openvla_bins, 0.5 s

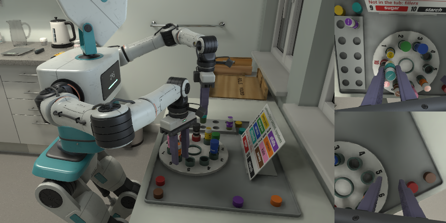R 45 160 930, 5 91 42, -71 33 -63, 40. L 145 -7 1069, 1 90 44, 4 44 -90, 27. Base. Camera 642, -1 -90 -44

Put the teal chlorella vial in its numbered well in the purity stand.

79 176 80 135 160 150 80 120 181 54 128 128 128 41 128 128 128
